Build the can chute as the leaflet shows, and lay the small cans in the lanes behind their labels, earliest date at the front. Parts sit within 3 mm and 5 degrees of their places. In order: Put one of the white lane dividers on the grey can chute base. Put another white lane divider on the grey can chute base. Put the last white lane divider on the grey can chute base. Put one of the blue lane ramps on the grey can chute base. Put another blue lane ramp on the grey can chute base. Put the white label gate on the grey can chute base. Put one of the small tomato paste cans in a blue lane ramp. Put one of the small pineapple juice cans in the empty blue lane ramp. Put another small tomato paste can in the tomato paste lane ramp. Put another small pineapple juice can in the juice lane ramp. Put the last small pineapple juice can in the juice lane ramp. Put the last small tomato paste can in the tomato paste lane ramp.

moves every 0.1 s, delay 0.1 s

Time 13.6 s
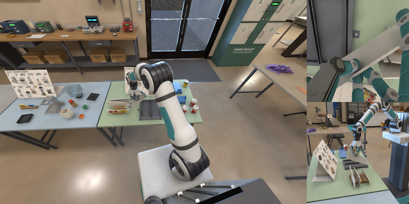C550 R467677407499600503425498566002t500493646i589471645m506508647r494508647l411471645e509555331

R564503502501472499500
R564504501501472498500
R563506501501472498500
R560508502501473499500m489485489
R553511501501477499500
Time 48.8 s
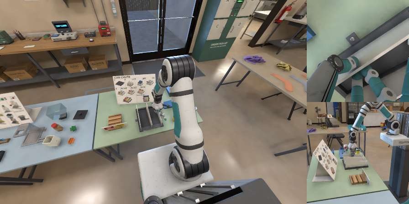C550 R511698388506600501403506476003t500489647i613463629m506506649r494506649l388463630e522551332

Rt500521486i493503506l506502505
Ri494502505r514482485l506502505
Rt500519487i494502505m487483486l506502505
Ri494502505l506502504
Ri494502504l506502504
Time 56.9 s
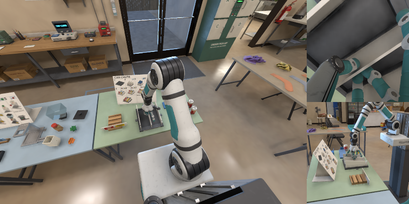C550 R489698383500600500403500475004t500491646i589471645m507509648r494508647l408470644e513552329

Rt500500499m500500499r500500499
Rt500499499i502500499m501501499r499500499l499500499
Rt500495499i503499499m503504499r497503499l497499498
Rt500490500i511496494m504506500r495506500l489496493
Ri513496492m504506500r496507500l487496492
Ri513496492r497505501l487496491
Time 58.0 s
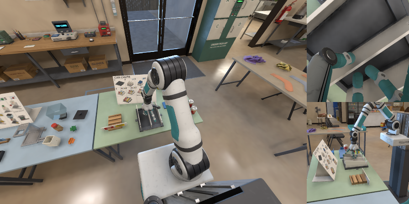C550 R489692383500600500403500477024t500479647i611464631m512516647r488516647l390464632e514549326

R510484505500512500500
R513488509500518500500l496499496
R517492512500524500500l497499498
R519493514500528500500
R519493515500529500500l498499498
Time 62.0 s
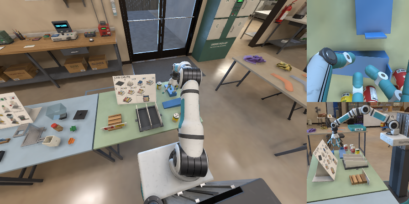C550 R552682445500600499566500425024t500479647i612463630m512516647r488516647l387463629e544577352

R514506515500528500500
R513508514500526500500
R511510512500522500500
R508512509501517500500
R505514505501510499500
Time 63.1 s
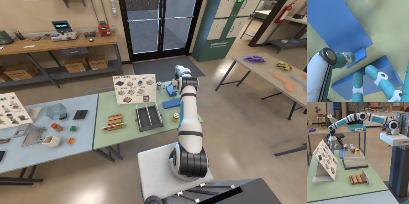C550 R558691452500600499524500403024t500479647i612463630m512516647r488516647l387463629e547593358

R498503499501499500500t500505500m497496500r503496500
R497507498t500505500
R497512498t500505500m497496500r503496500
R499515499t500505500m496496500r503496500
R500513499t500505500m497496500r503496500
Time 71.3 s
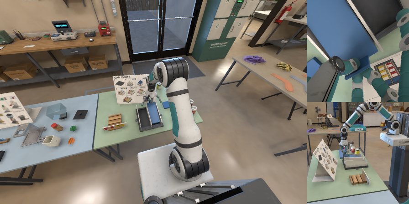C550 R495687409495600499475499597001t500492646i590471645m506507646r494507646l411471645e520556336

R502508499
R501505499500499501500
R501503498500498500500
R501504497500499498500
R499506497501500497500m487483486
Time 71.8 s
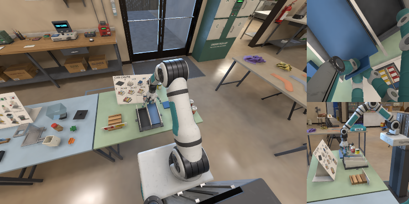C550 R495690408494600499472500596001t500492646i590471645m506507646r494507646l411471645e519558337

R498507497501501496500
R499505497501501496500
R500502498
hold
hold
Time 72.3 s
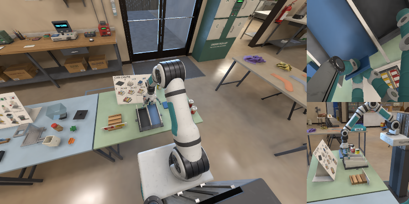C550 R495693408499600501474499596001t500492646i590471645m505507646r494507647l411471645e517559338

hold
R501502498
R502504499
R502506500
R501506500
R501505499
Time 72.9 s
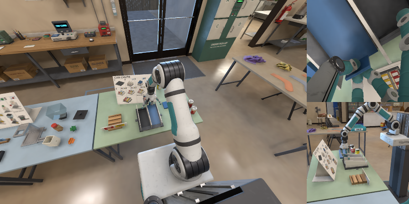C550 R495695409499600500474499596001t500493646i590471645m505507646r494507647l411471645e517561339

R501504500
R501505500
R501505500
R501504500
R501502500
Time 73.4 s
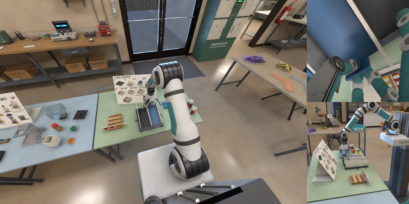C550 R494698409499600500474499596001t500493645i590471645m505507646r494507647l411471645e517562340

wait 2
R501500499t500520486m491487490r513481484
Rt500507496m497495497r505493495
Rt500499500m500501500r499500500
hold
Rt500499499m500500499r500500499
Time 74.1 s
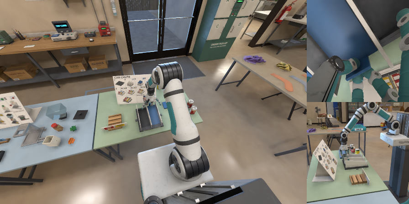C550 R494698410499600500474500596006t500491646i590471645m506510647r493509648l411471645e516563341

Rm500500499r500500499
Rt500497499m502502499r499502499
Rt500493500i508498496m504505499r497505499l492497496
Rt500489501i513496492m505506500r496506500l487496492
Rt500492501i513496492l487496492
Rt500496501i512496491l487496491
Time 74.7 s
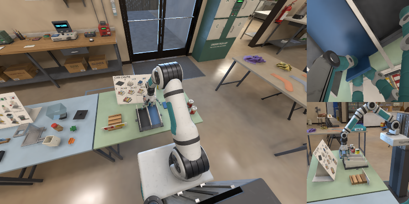C550 R494699410499600500474500596016t500484646i596469642m510513646r490513646l405469642e516563341

R501497500i511496491r499502500l491497493
R501492500i509497493l493498495
R501486499i506498495l495498496
R501479499
R501476499l497499497
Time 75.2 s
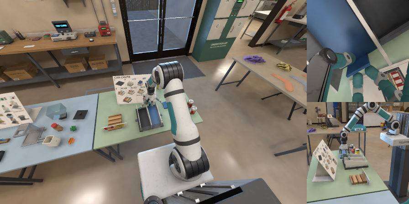C550 R494696410499600500474500596024t500480647i612464630m512516647r488516647l391465632e517561340

R501478500l497499498
R501484499
R501490500
hold
hold
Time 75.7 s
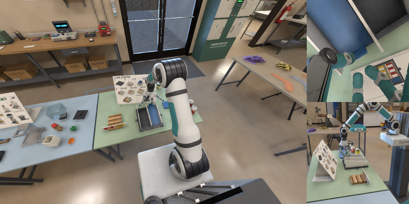C550 R494686410499600500474500596024t500480647i612464630m512516647r488517647l387463629e518557336

hold
Ri499500500l500500499
Ri487504510l512504510
Ri486504511l514505511
Ri486505510l514505510
Ri485505509l515505509
Ri485505508l515505508
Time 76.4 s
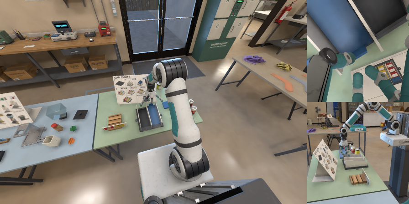C550 R494686410499600500474500596024t500480647i598468641m512516647r488517647l401468640e518557336

Ri484505507l516505507
Ri487504505l515505506
Ri490503503l512504504
Ri492503502l510503503
Ri493502501l508502501
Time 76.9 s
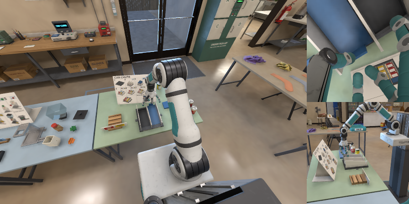C550 R494686410499600500474500596024t500480647i578475649m512516647r488517647l423475649e518557336

Ri494502501l506502501
R502498499501501501500i494502500l505502500
R506493500501503500500i494502500l505502500
R512488502500506500500i495502500l505502500
R524486505500513500500i495502500l505501499
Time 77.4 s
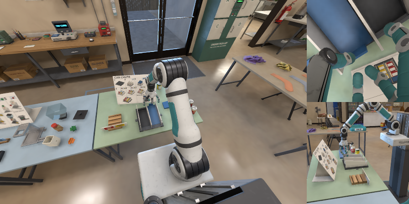C550 R496685410499600501477499597024t500480647i568478650m512516647r488517647l432478650e519555335

R535487507500519500500i495502499l505501499
R543489509500524500500i495502499l505501499
R548492510499527500500i495501499l505502499
R551495510499529500500i495501499l505502499
R552497511500529500500i495502499l505502499
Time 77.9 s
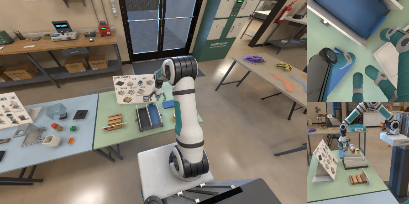C550 R516679415499600500517500599024t500480647i561480649m512516647r488517647l440480649e530553335

R551498511500529499500i495502499l505502499
R551499510500529499500i495502498l505502498
R550501510500529499500i496501498
R551502511500529499500
R551504511500529500500i499500500
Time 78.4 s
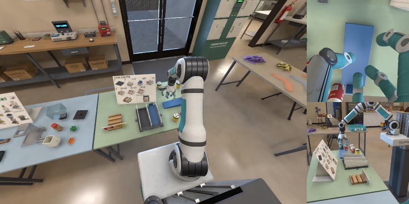C550 R543679421500600500566500575024t500480647i553483647m512516647r488517647l447483647e541557339

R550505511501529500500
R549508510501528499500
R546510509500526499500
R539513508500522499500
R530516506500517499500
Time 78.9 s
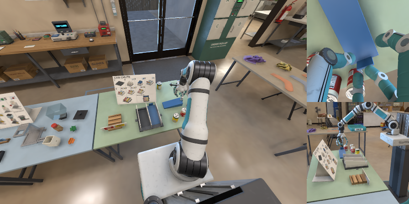C550 R569684426500600500594500533024t500480647i553483647m512516647r488517647l447483647e553565344

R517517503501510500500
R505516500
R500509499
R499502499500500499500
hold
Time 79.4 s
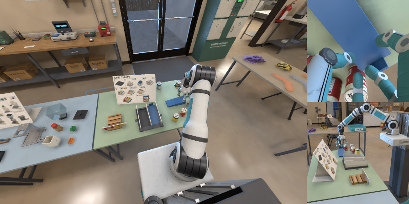C550 R575692428500600500598500521024t500480647i553483647m512516647r488517647l447483647e555570346

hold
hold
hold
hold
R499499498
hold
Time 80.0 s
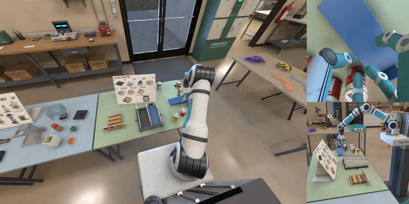C550 R575691428501600500598499521024t500480647i553483647m512516647r488517647l447483647e555570346

R499499499
hold
hold
R501495500500496500500
R502492500500491500500
R503491501500486500500
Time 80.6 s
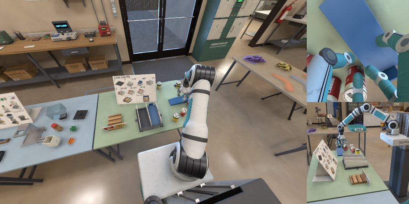C550 R575690428501600500596499527024t500480647i553483647m512516647r488517647l447483647e555569346

R504492501500481500500
R505493502500476500500
R505494502500472500500
R506495503500471500500
R506495503500471500500
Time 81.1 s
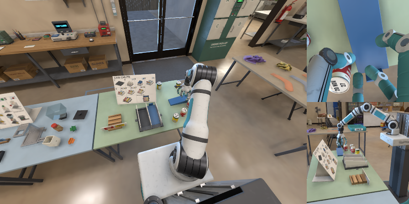C550 R578687430501600501575499566024t500480647i553483647m512516647r488517647l447483647e556569346

R506495503499471500500
R505496503499471500500
R505496503500471500500
R506497502500470500500
R506497503500470500500
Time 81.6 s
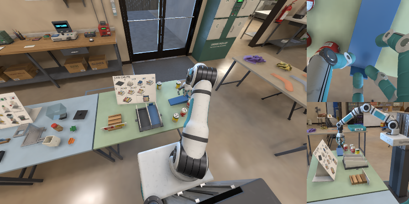C550 R581685432501600500529500596024t500480647i553483647m512516647r488517647l447483647e557571346

R506498503500471500500
R506498503500471500500
R506497503500471500500
R505498503500471500500
R505498503500471500500
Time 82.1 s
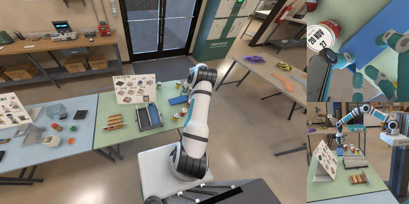C550 R584684434500600500475500597024t500480647i553483647m512516647r488517647l447483647e559573347

R505499503500471500500
R506499503500471500500
R506498503500471500500
R506499502500471500500
R506499502500471500500
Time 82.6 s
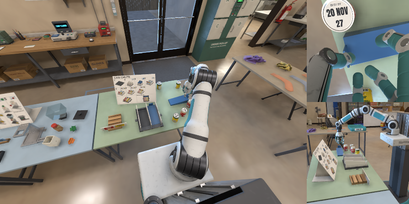C550 R587684436500600500429500570024t500480647i553483647m512516647r488517647l447483647e560576349

R505500502500471500500
R505500503500471500500
R506500503500470500500
R506501503500470500500
R505502503500471500500
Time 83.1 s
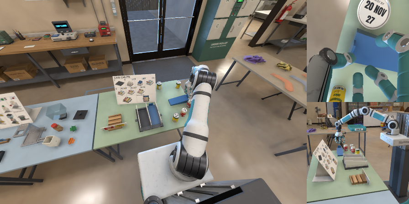C550 R590685438500600499403500522024t500480647i553483647m512516647r488517647l447483647e562580350

R505502503501473500500
R505503502501474500500
R504505501500478500500
R503507501500484500500
R501510500500491500500
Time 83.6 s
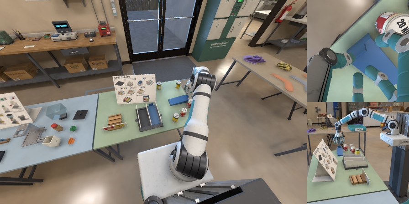C550 R593688439500600500402500480024t500480647i553483647m512516647r488517647l447483647e563584351

R500512499500496500500
R500508499
hold
hold
hold
R499503499501500500500
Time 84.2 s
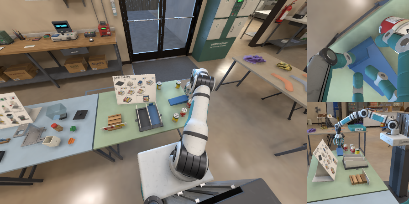C550 R593692440500600499403500476024t500480647i553483647m512516647r488517647l447483647e564586352

R500508499501501500500
R500512498
R500514499
R499512499
R499508499
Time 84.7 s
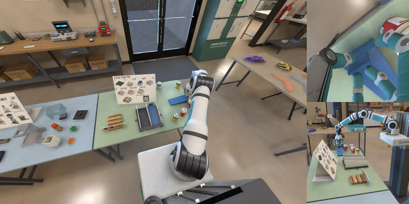C550 R593698440500600500403500477024t500480647i553483647m512516647r488517647l447483647e564589353

R500503499
hold
hold
hold
Rt500515496m494492497r505492498
Rt500519494m491487492r509487492
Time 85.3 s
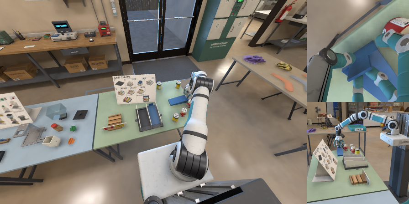C550 R593699440500600500403500477024t500480646i553483647m512516646r488516647l447483647e564590353

Rt500519492m491487491r509487491
Rt500519489m491488490r509488490
Rt500519489m491488490r509488490
Rt500518490
Rt500519489
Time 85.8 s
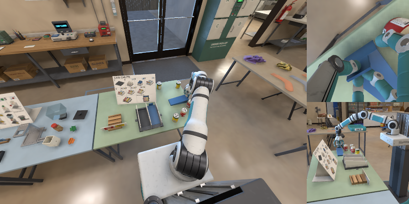C550 R593699440500600500403500477003t500495644i553483647m506510643r494510643l447483647e564590353

Rt500520487r508487490
hold
hold
R499490498
R499481498
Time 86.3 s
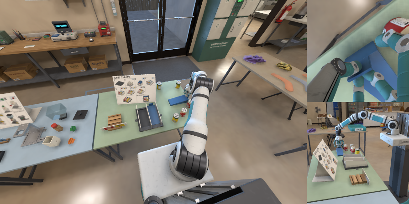C550 R593698439500600500403500477004t500496644i553483647m506511644r493512644l447483647e564589353

R499470499
R500465499
R500461499
R498461498500499500500
R492463497500497500500
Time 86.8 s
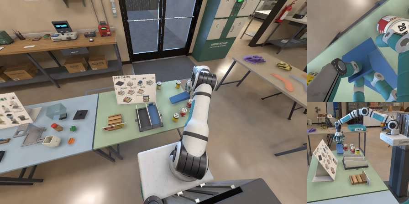C550 R593681439500600501403500477004t500497644i553483647m506512644r493512644l447483647e563579349

R483466494500494500500
R468469488500488500500
R454471484500483500500
R446476482499480501500
R443480481499479501500
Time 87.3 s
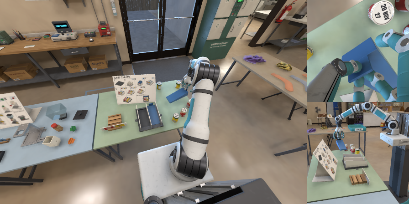C550 R577666435501600501409501458004t500497644i553483647m506512644r493512644l447483647e556566343

R442484480500479500500
R442486479500478500500
R441488479499478501500
R441489480499478501500
R441491480499478501500
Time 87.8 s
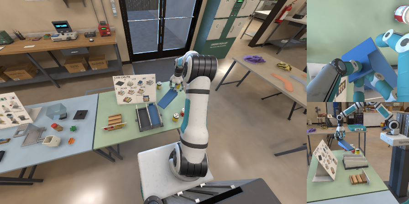C550 R543659423500600501437501423004t500497644i553483647m506512644r493512644l447483647e539550332

R442492480499478501500
R441493480500478501500
R441495479500478501500
R441496479499477501500
R441497480499477501500
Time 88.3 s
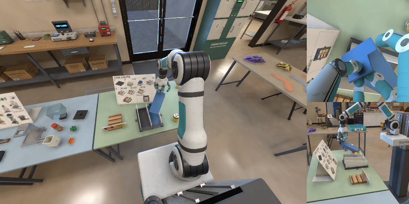C550 R511656413500600501474501403004t500497644i553483647m506512644r493512644l447483647e528544324

R442499480500478500500
R442500480500478500500
R444502480499479501500
R449505482499481501500
R459508486500484501500
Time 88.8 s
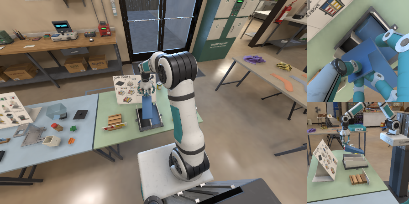C550 R481657403500600500513500401004t500497644i553483647m506512644r493512644l447483647e517545321

R470511489500488501500
R484513494500494501500
R496514497500498501500
R501509499
hold
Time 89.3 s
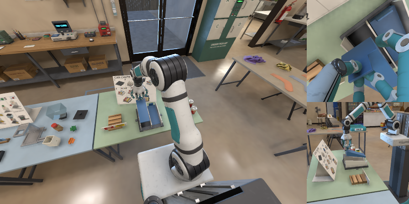C550 R472664400499600501525501403004t500497644i553483647m506512644r493512644l447483647e512547323

hold
R501498499499500500500
hold
hold
R502499499
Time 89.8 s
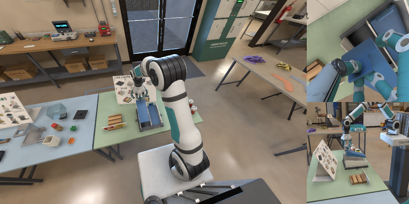C550 R472664400499600500525500403004t500497644i553483647m506512644r493512644l447483647e512547323

hold
R503499499
hold
hold
hold
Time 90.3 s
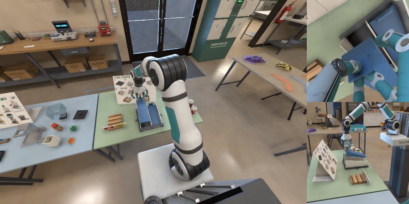C550 R472664400499600500525500403004t500497644i553483647m506512644r493512644l447483647e512547323

Ri516495499l485495500
Ri517495499l483494499
Ri517494498l483494499
Ri517494497l483494497
Ri517494496l483495496
